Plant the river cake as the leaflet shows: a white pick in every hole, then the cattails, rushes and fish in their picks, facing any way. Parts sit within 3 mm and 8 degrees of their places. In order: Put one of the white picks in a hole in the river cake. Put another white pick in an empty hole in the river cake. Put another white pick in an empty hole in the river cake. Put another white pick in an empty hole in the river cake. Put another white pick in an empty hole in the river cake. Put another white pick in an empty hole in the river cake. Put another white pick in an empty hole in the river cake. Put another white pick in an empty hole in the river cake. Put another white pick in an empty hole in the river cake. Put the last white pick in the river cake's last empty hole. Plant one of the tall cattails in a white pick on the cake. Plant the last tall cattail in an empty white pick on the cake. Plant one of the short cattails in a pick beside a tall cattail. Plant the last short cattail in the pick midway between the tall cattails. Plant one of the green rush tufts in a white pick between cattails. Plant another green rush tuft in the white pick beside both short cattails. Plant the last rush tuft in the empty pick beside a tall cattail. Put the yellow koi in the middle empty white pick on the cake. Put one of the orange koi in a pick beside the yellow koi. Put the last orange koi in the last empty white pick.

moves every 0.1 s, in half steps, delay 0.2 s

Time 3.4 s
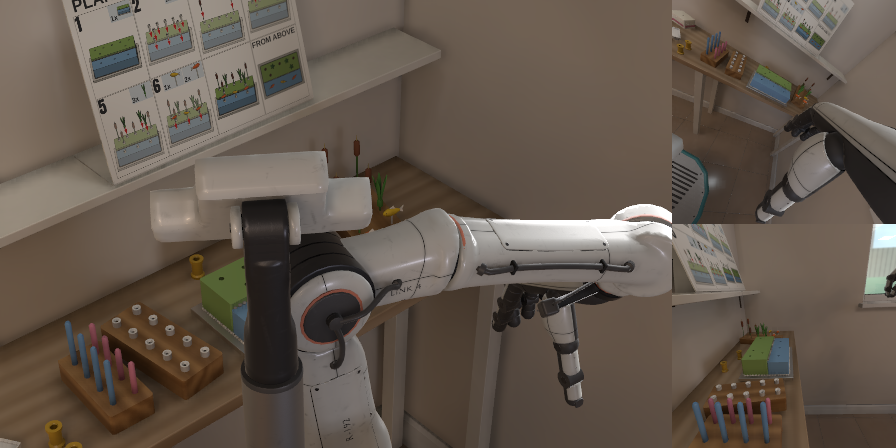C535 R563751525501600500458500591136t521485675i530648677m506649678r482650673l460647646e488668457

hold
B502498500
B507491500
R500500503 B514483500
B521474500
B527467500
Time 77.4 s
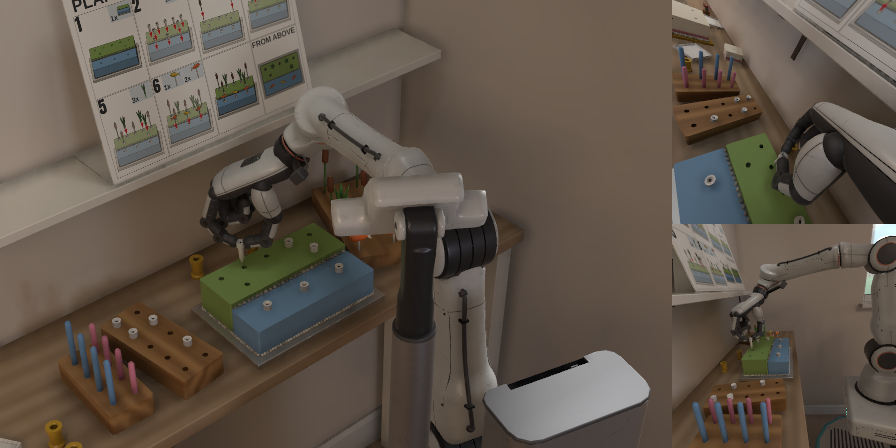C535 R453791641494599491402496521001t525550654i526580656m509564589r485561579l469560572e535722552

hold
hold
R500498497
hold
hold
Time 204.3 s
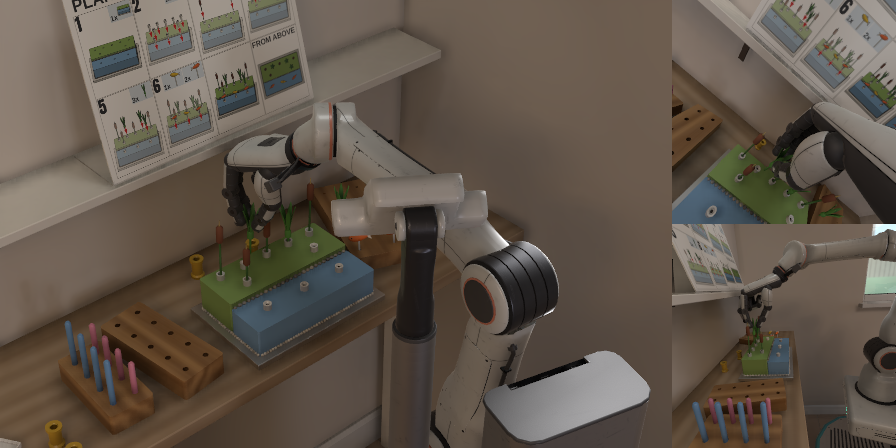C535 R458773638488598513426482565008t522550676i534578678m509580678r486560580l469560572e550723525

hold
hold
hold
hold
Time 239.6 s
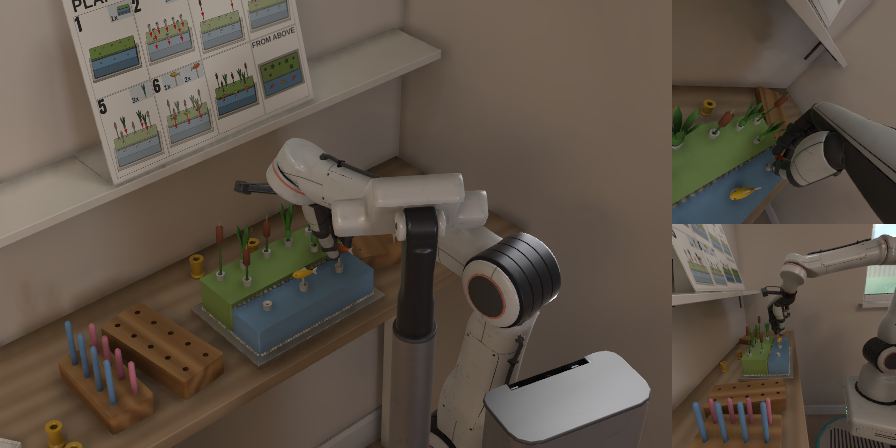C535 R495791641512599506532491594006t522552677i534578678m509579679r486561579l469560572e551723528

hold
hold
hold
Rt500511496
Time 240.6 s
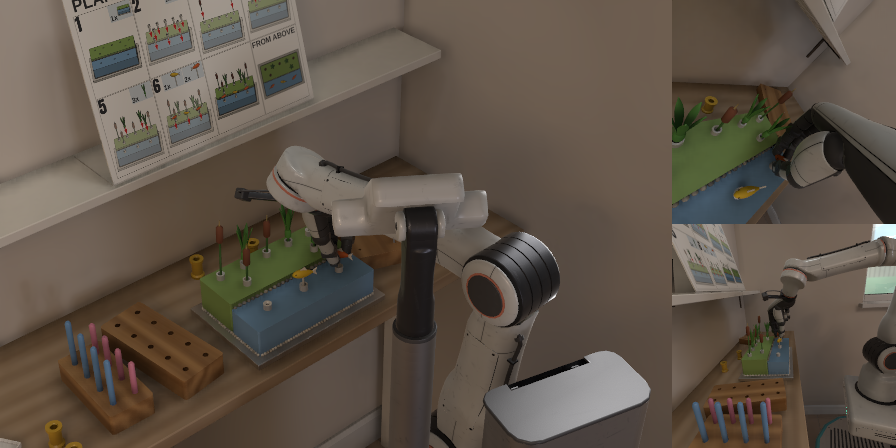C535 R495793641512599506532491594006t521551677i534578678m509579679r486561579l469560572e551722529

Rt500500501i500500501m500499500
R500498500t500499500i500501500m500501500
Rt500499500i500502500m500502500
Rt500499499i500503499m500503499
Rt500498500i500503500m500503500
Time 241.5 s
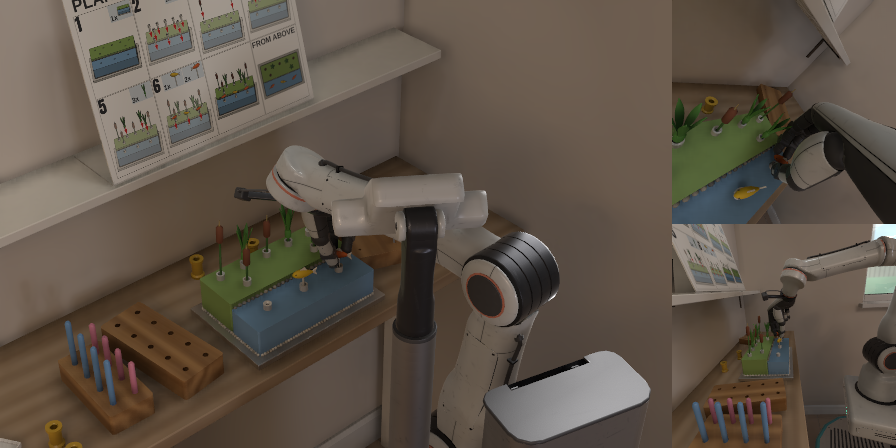C535 R495793641512599506532491594020t521545677i534585678m509587679r486559582l469558574e551722529

Rr500499505l500500505
Rr500500503l500500502
Rr500500503l501500502
Rr500500503l501500502
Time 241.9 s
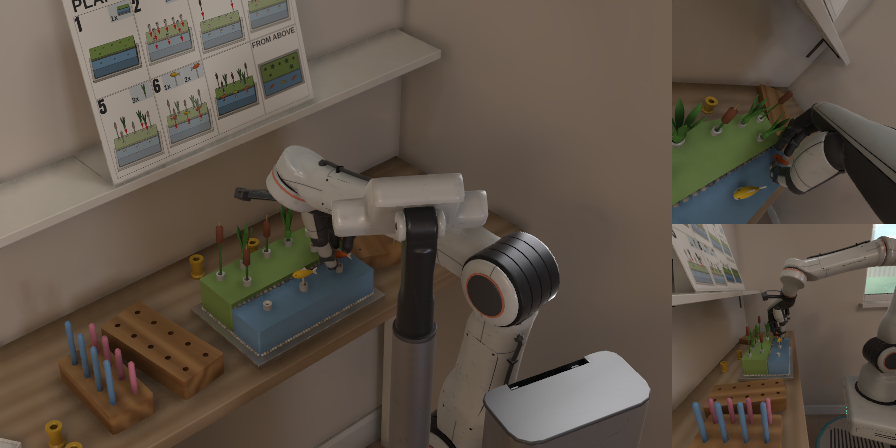C535 R495793641512599506532491594029t521541677i534591678m509592678r486557590l469557581e551722529

R503498500l501500502
Rl500499502
R500496500r500500501
R500496500l500499501
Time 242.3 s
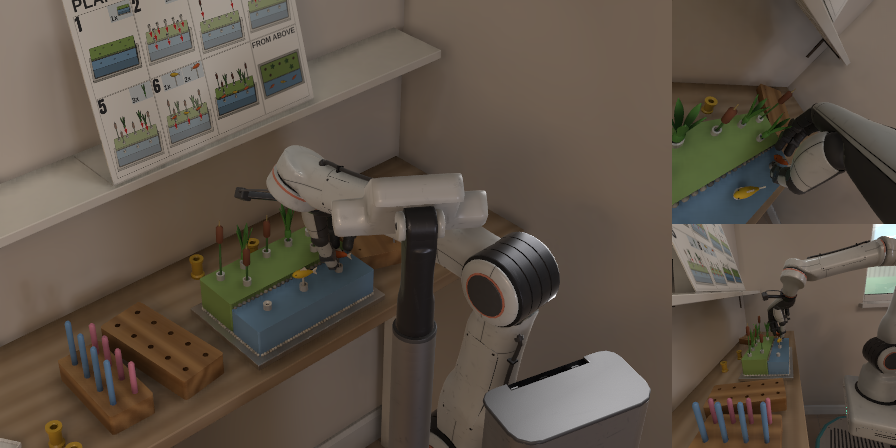C535 R495793641512599506532491594029t521541677i534591678m509592678r486557593l470556584e551722529

R500490500
R503480500
R508468501
R523458502500498500500
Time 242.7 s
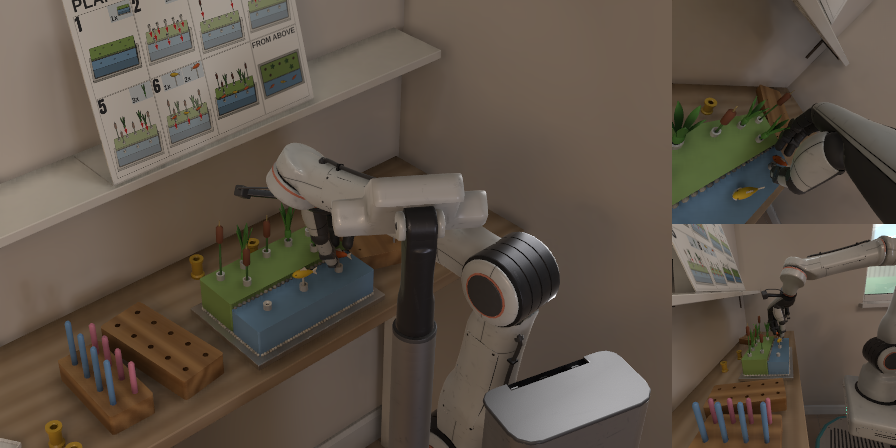C535 R495792641512599506532491594029t521541677i534591678m509592678r486557594l469555585e551722529

R543464516499494498500
R562482539499488498500
R568502557499482498500
R566518570497478497500
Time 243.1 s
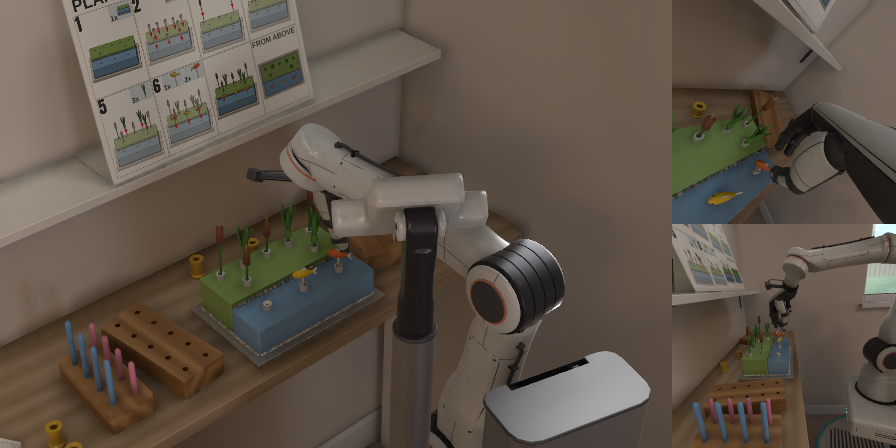C535 R502784644513599505529491595029t521541677i534591678m509592678r486557594l469555585e552723526

R557528575499480496500
R553536576500480497500
R547538570502484499500
R537534558503490500500
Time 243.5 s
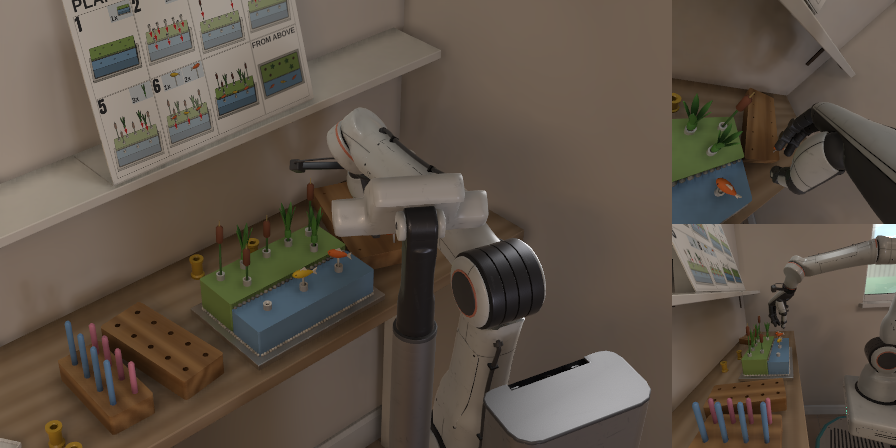C535 R515788659514599504513494599029t521541677i534591678m509592678r486557594l469555585e546722526

R525526544
R517520532504498499500
R510512518
hold
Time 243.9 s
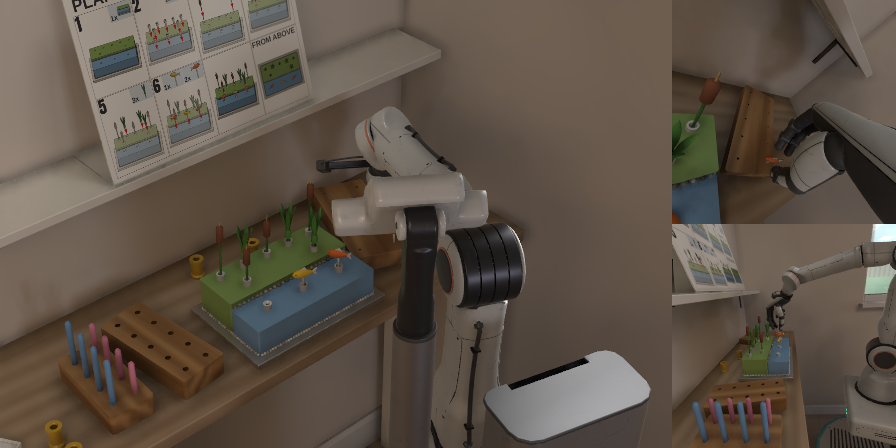C535 R522795671514599505507494600029t521541677i534591678m509592678r486557594l469555585e542721535

hold
hold
hold
hold
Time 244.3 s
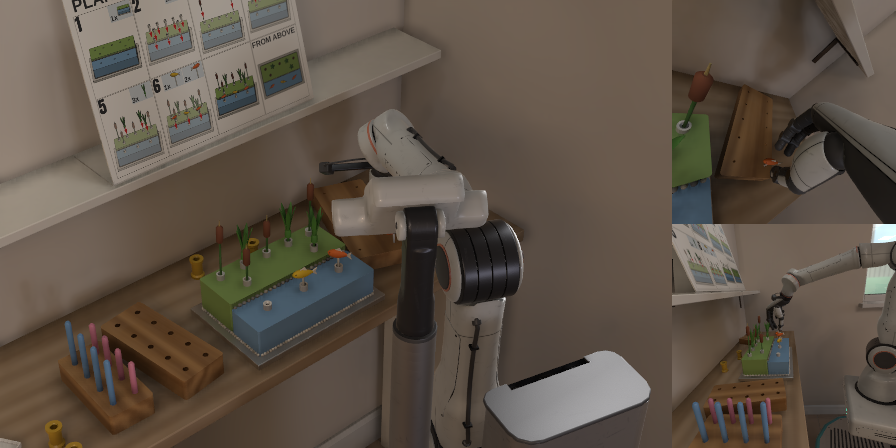C535 R523796673514599506506493600029t521541677i534591678m509592678r486557594l469555585e541721536

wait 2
R497510500
R496522501
R497526500
R500522500
R502520499
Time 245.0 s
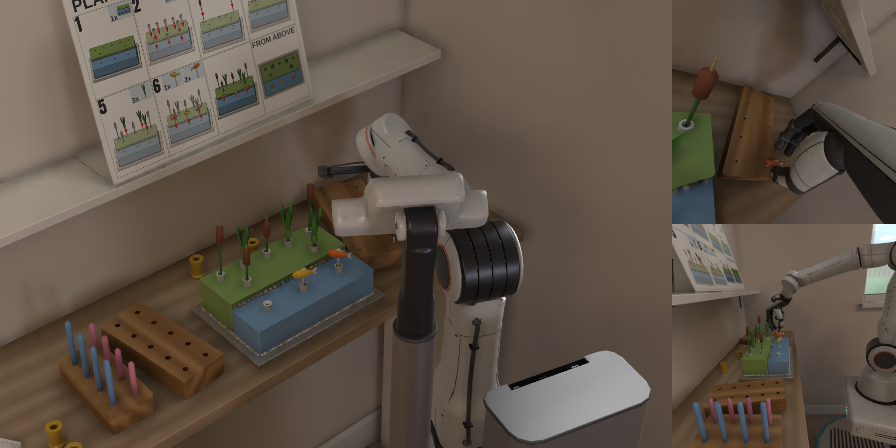C535 R522799673514599506506493600029t521541677i534591678m509592678r486557594l469555585e541721537

R502516499
R500508500
hold
hold
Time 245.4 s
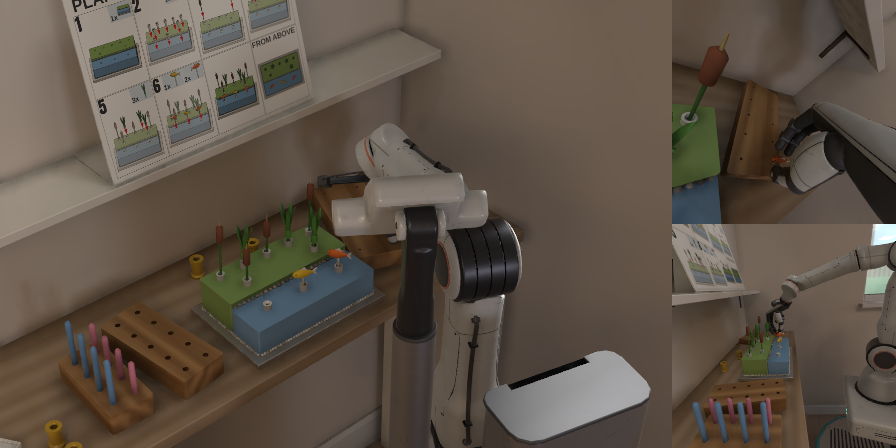C535 R522803673514599506506493600029t521541677i534591678m509592678r486557594l469555585e541721537

hold
Rt500506499i500496500m500496500
hold
Rt500506500i500496500m500496500
Ri500495500m500495500
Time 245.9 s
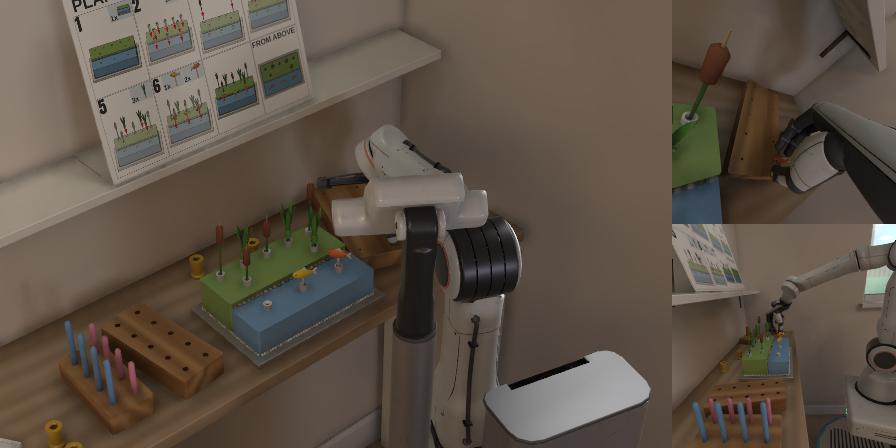C535 R522804673514599506506493600024t521544677i534589678m509590678r486557594l469555585e541721538

Rt500503500
Rt500504500i500495500m500495500
Rt500505500i500495500m500495500
Ri500495500m500495500
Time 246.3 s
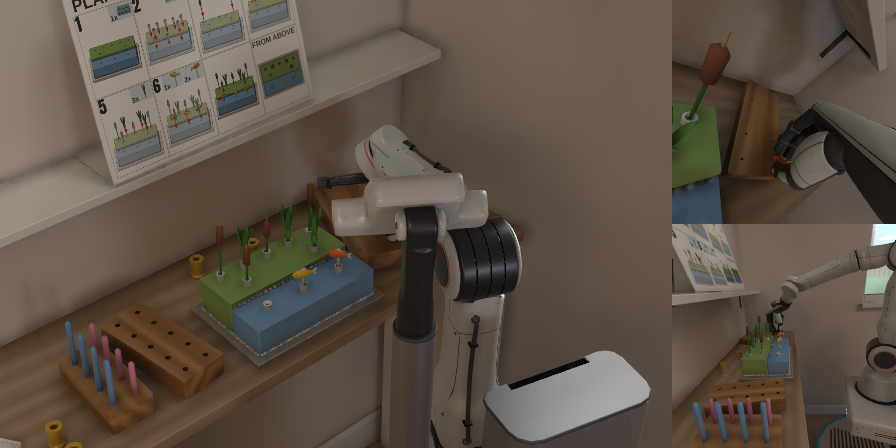C535 R522804673514599506506493600014t521549677i534584678m509584678r486557594l469555585e541721538

Rt500499500i500495500m501500500
Rt500503499i500499499m500499499
R502492499t500508498i499499499m500498499r500500498l501500498
R502480499t501512497i499498499m499495498r500500496l501501496
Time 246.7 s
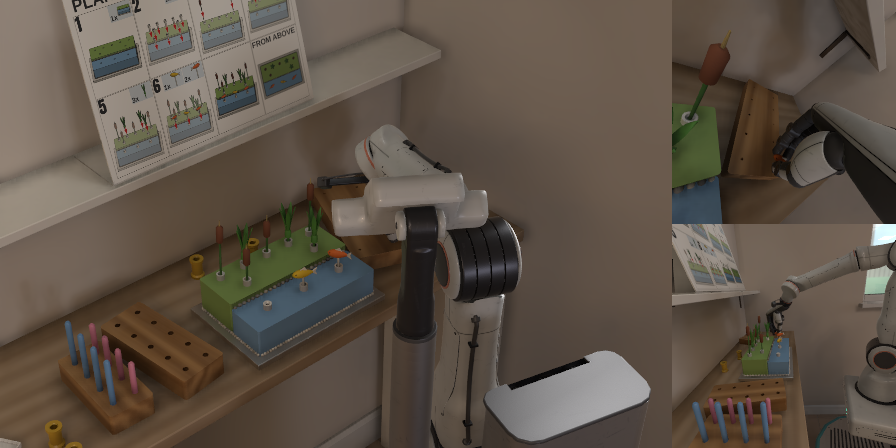C535 R522803673514599506506493600009t521550677i534579678m509582678r486557594l469555585e541721538

R500466500t501510497r500500496
R500454500i499495498r500500496l501501496
R498454489m500495498r500500496l501501496
R492462467r500500496
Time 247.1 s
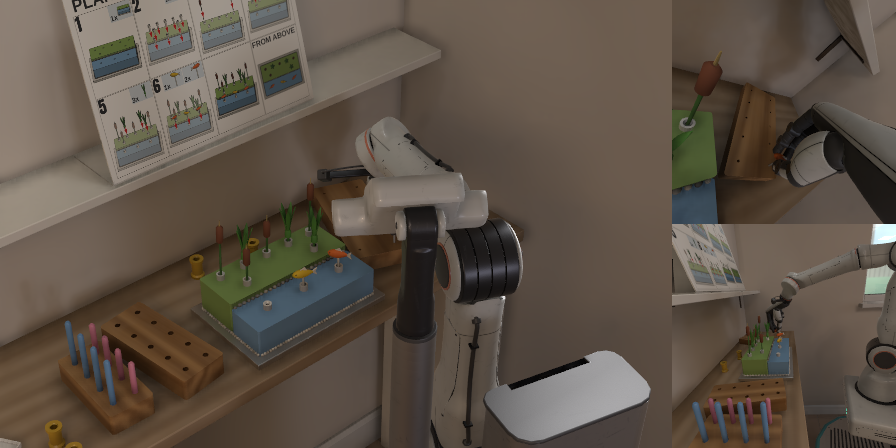C535 R522799673514599506506493600007t522553676i534581678m509581678r486557590l470556581e541721537

R484470442r499501496l500501497
R479470423t500509497i499495499r499501496l500501497
R472468416500502500500r500501496l500501497
R467468413500504500500r500501496l500501497
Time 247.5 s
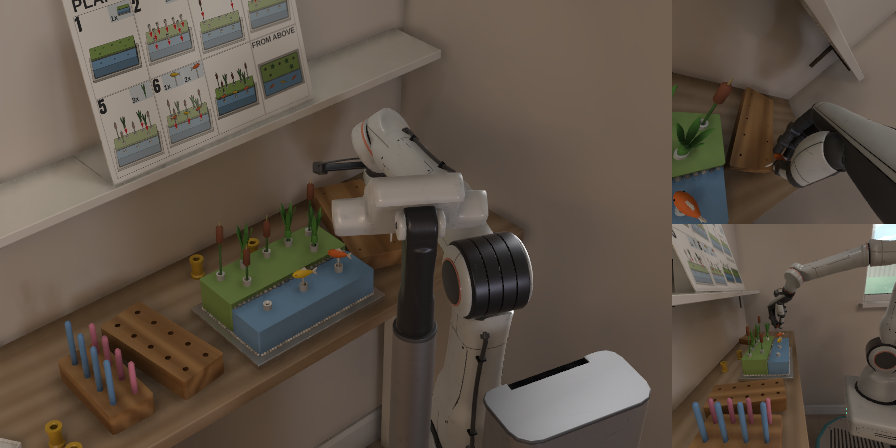C535 R520791664514599507506492599007t522553676i534580678m509581678r486557585l470558577e543722530

R461470415497508500500l500501497
R458472418494510500500r499502498
R451474418494510500500
R446474422497510500500
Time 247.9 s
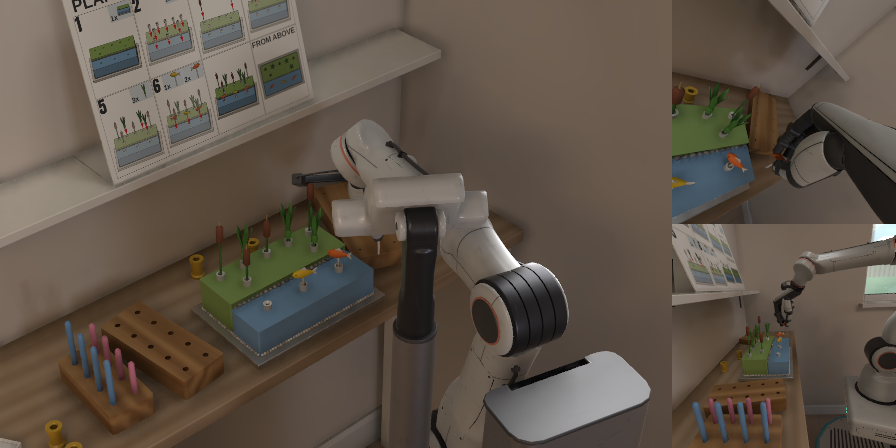C535 R512784645515599508511491599007t522553676i534580678m509581678r486558581l469559573e552725517

R440476425497512500500r500502499
R434480430494512500500
R427486437494512500500
R419490443494512500500
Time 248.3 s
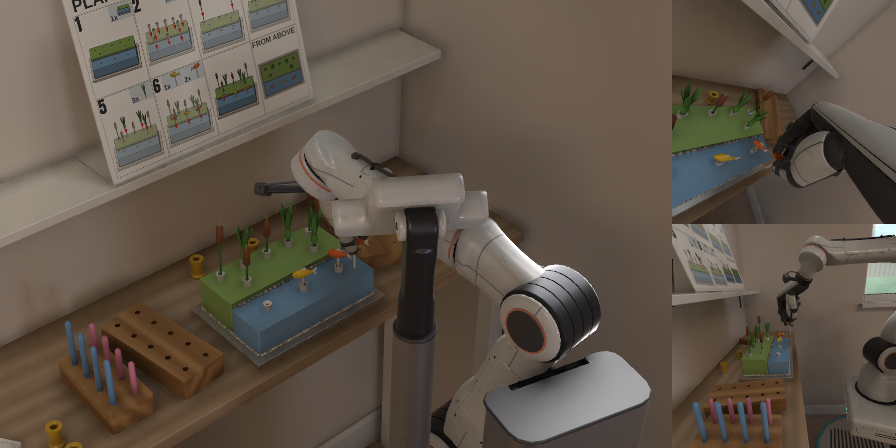C535 R500778628515599507519490598007t522553676i534580678m509581678r486560580l469559572e562727517

R411498452494512500500
R409508465494510500500
R416516483496508501500
R428522496496506501500
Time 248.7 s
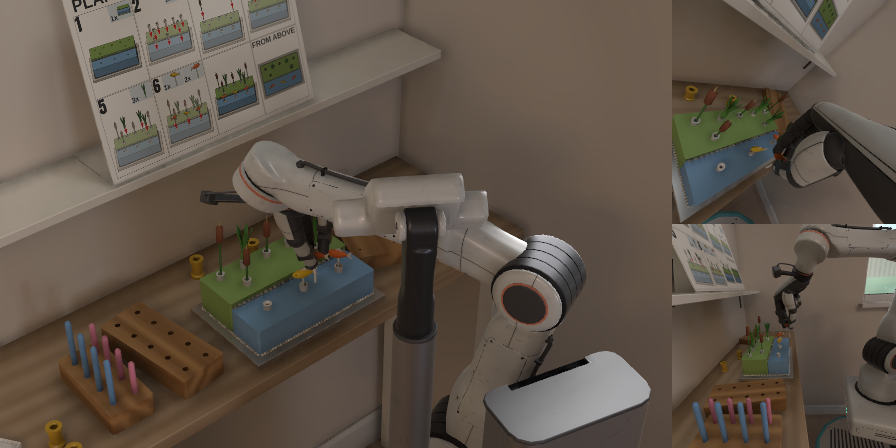C535 R483777616516599505528491596007t522553676i534580678m509581678r486561579l469559572e560724529

R446522505496504501500
R466518506
R481512506
R493506504500500503500
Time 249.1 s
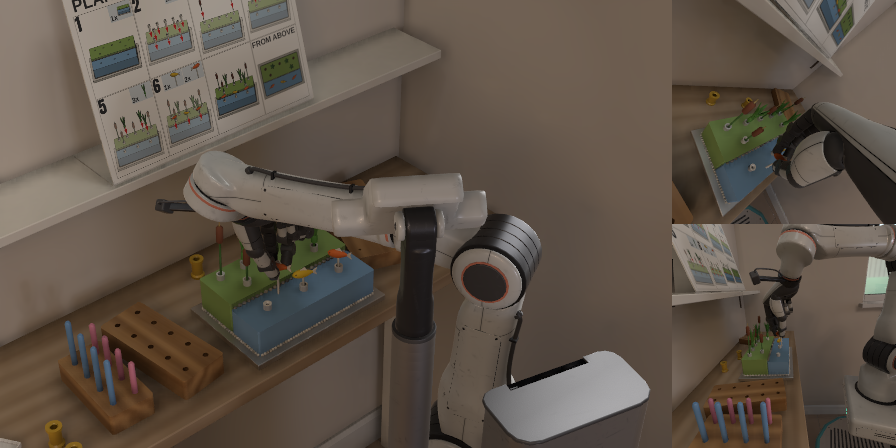C535 R469781615516599502532492595007t522553676i534580678m509581678r486561579l469559572e548721537

hold
hold
hold
hold
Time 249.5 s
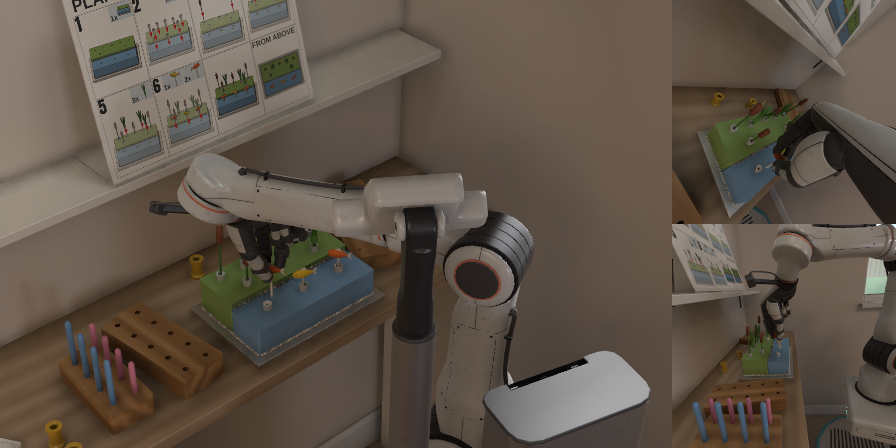C535 R467783615516599502532493595007t522553676i534580678m509581678r486561579l469559572e545721538

hold
R503498500
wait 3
R487504491513500494500
R474510483524500488500
R480514486518500490500
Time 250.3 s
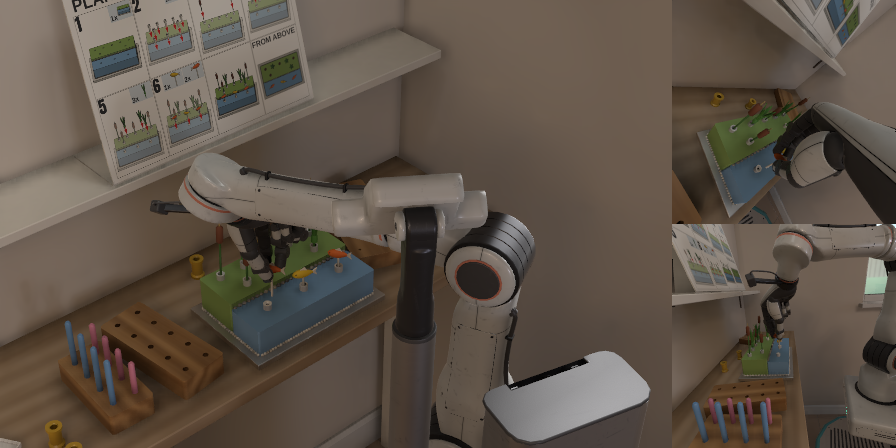C535 R467782615516599503532492594007t522553676i534580678m509581678r486561579l469559572e545721538

R496516495
R505516503
R508518503
R504524502
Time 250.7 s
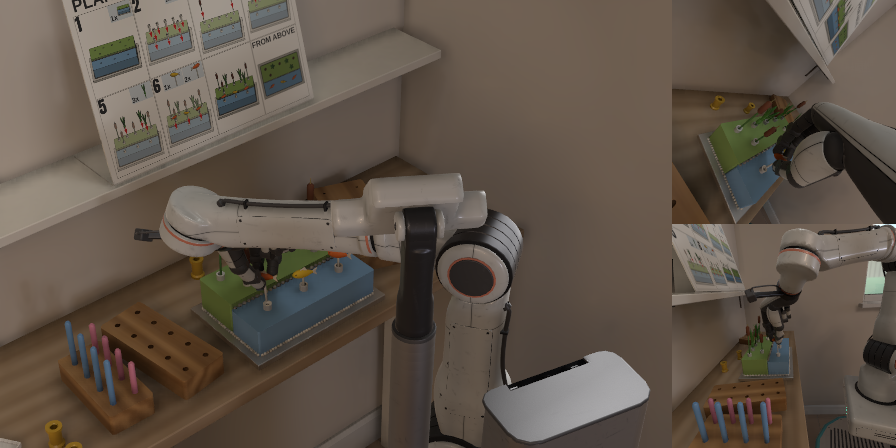C535 R464786614521597513532480593007t522553676i534580678m509581678r486561579l469559572e542721539

R502528499
R500526500
R502522499i499494498
R502512499
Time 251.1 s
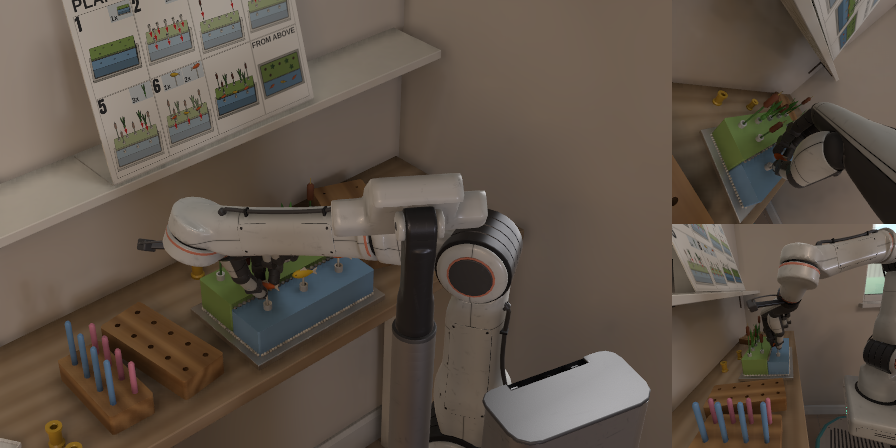C535 R464791614521597513531481593006t522553676i534580678m509581678r486561579l469559572e542721540

hold
hold
hold
Rt501507498i499496498m500496498
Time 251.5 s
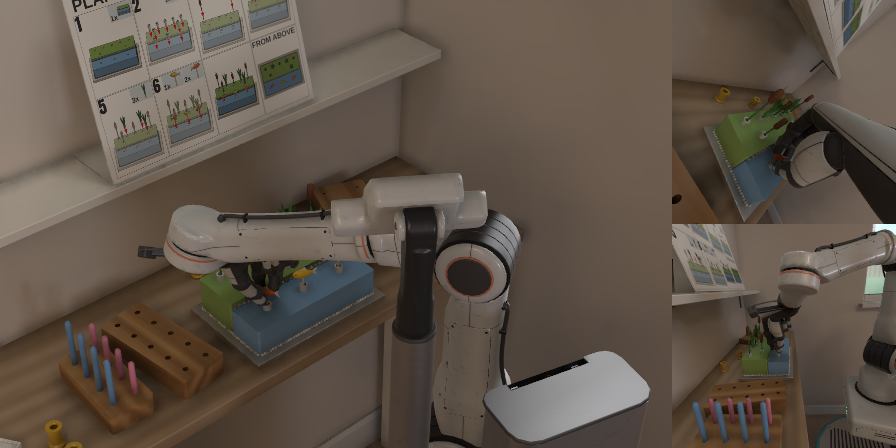C535 R464794614521597513531481593006t522553676i534580678m509581678r486561579l469559572e542721540

Rt500502500i500499500m500499500
Rt500499500i500501500m500501500
Rt500499500i500501500m500502500
Rt500498500i500502500m500502500
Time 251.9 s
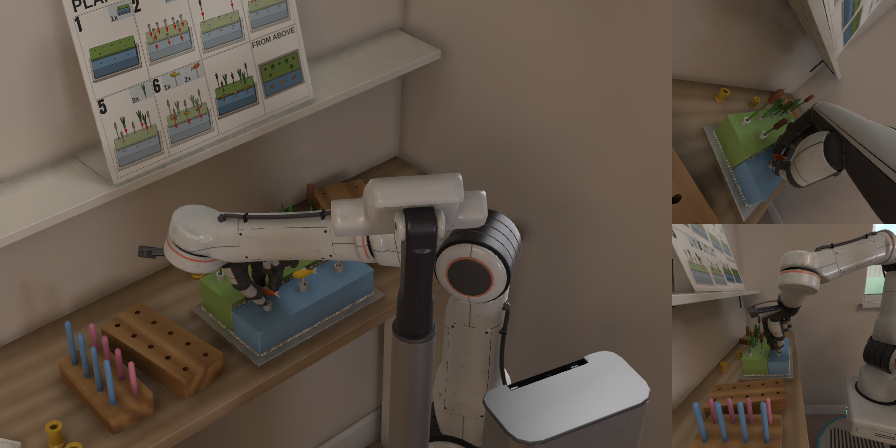C535 R464793614521597513531481593008t522552677i534581678m509581678r486561579l469559572e542721540

Rt500498500i500503500m500503500
Rt500495500i500507500m500505500r500499502l500499502
Rt500489500i500511500m500510500r500496505
Rt500485500i500514500m500514500r500497508l501497507
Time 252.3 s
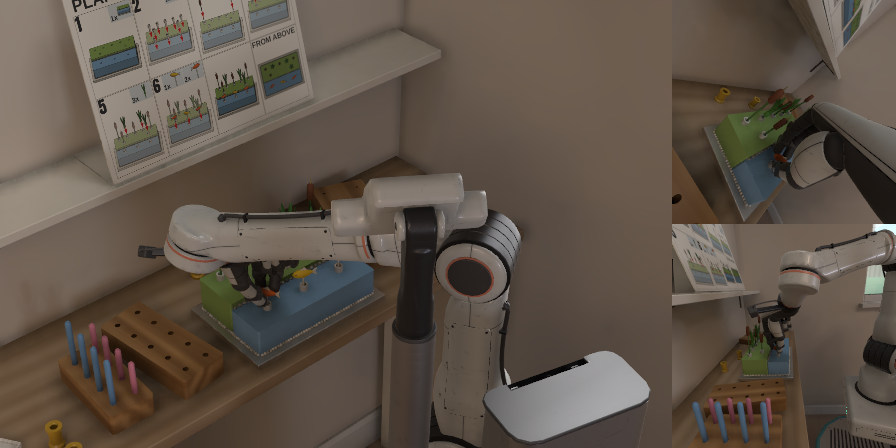C535 R464793614521597513531481593013t521550677i534583678m509584678r486561579l469559572e542721540

Rt500489500r500499505l501498505
Rr500500503l501497505
Rr500500503l501498504
hold
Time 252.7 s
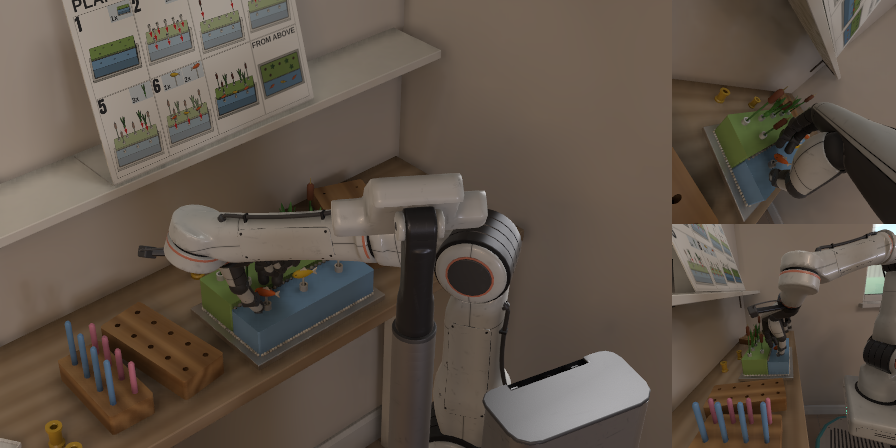C535 R464793614521597513531481593042t521535677i534598678m509598678r486558587l469556578e542721540

Rr500500503l501500503
Rr500500503
Rr500500503l500501502
R503498500r500500503
Rl500501501
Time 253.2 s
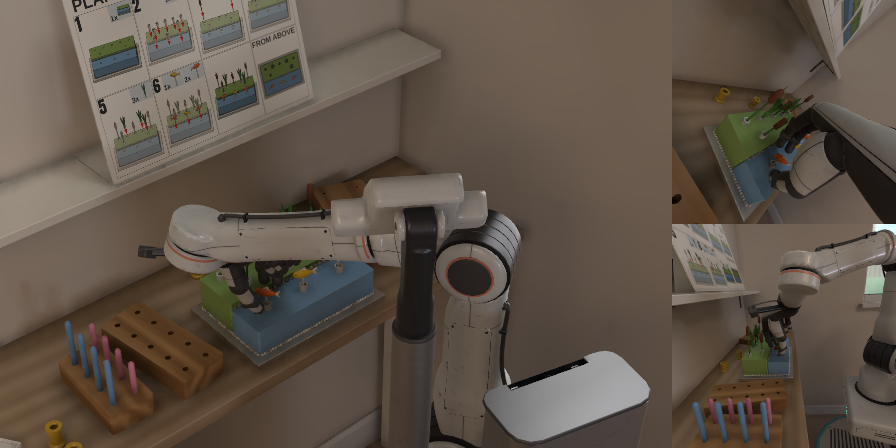C535 R464793614521597513531481593043t521534677i534598678m509599678r486557592l470555583e542721540

R501496502
R501496502
R503494500
R503486500
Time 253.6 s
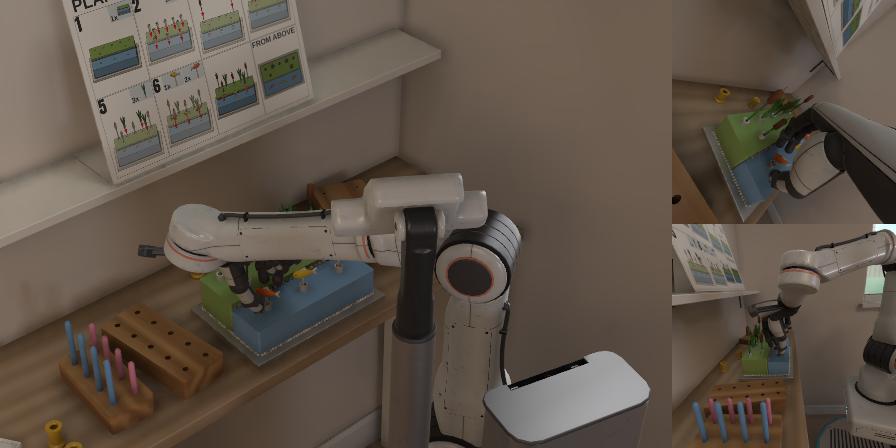C535 R464793614521597513531481593043t521534677i534598678m509599678r486557594l470555584e542721540

R503476500
R508466501
R518456500498496501500
R537444500494492502500
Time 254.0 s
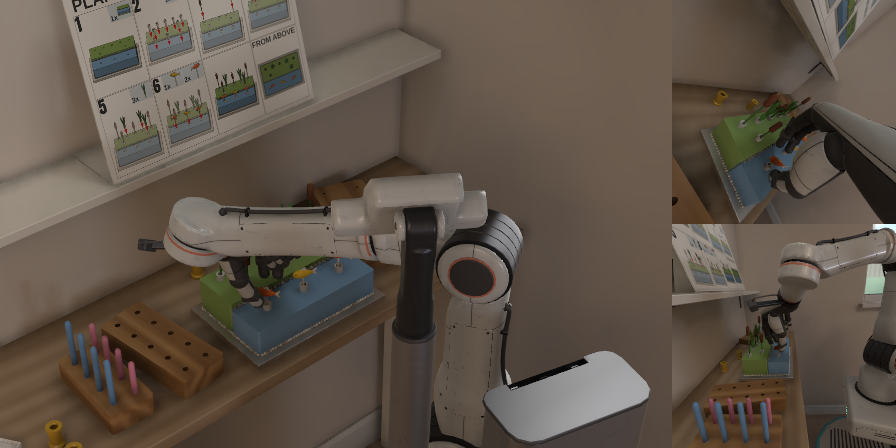C535 R464789614521597513531481593043t521534677i534598678m509599678r486557594l470556584e542721539

R552438500490488504500
R561440500488484505500
R567442501488482505500
R565456499490486504500
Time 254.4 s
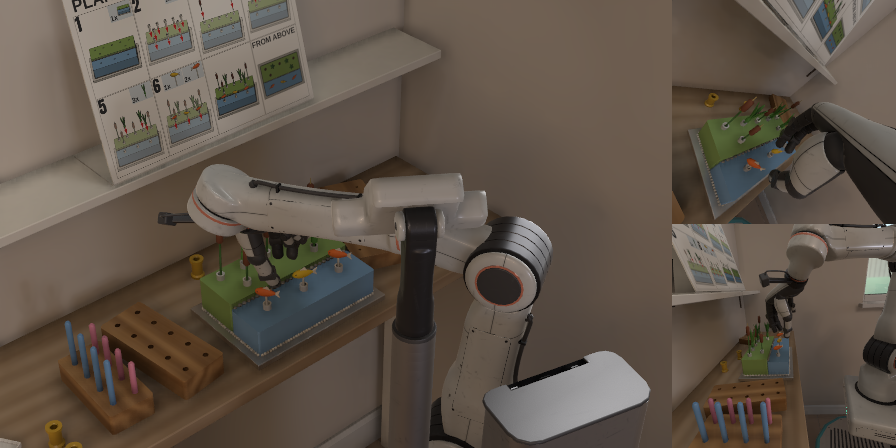C535 R473778614518598509525486596043t521534677i534598678m509599678r486557594l470556584e551722536

R561470497494490502500
R548488498
R536500498500500500500
R520504501
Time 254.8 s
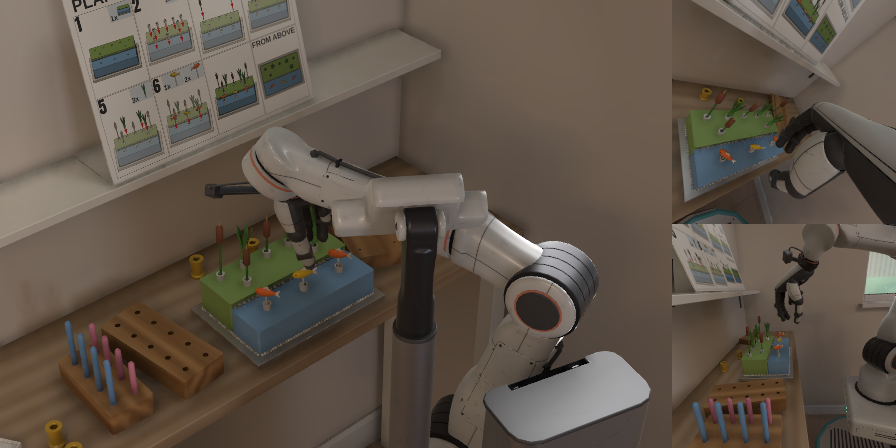C535 R486769613514599505515493599043t521534677i534598678m509599678r486557594l470556584e564725527

hold
R502500499
hold
hold
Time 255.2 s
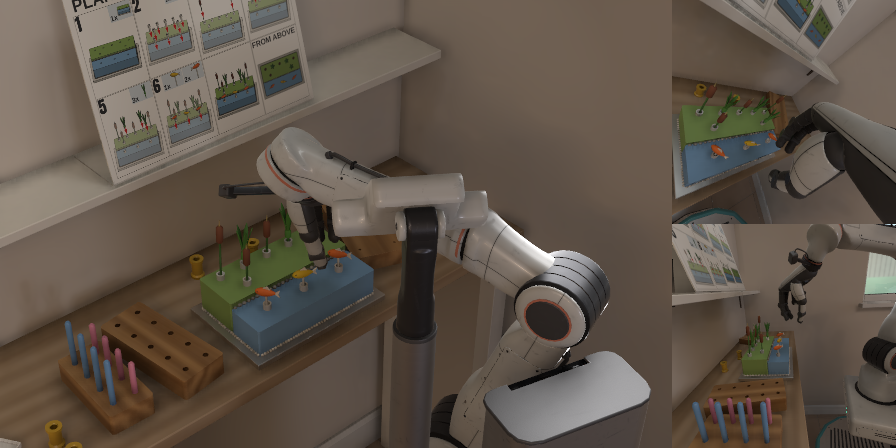C535 R490770613514599505515493599043t521534677i534598678m509599678r486557594l470556584e567727524

hold
hold
hold
hold
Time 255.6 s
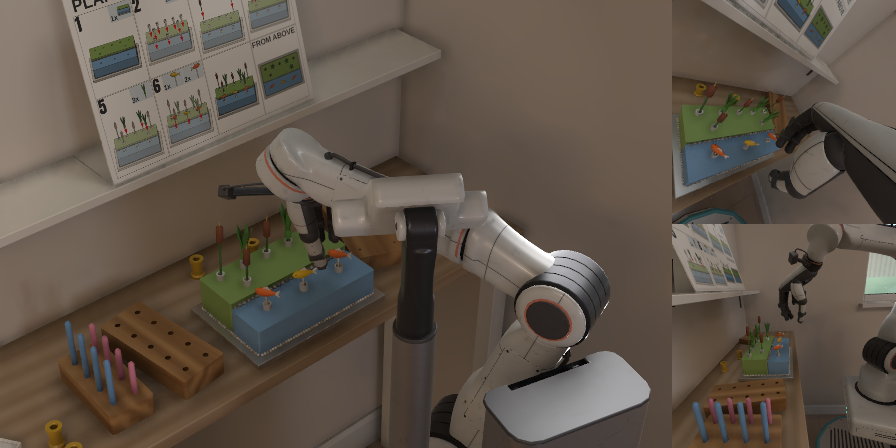C535 R490770613515599505516493599043t521534677i534598678m509599678r486557594l470556584e567727524

hold
hold
hold
hold
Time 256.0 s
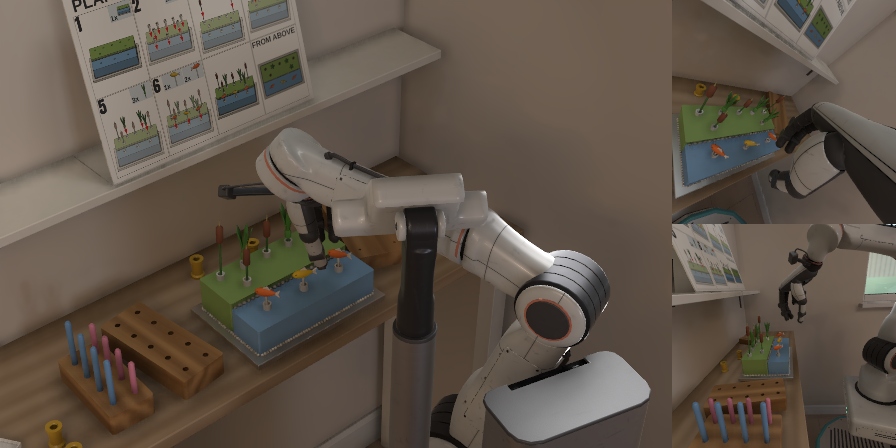C535 R490770613515599505516493599043t521534677i534598678m509599678r486557594l470556584e567727524

done
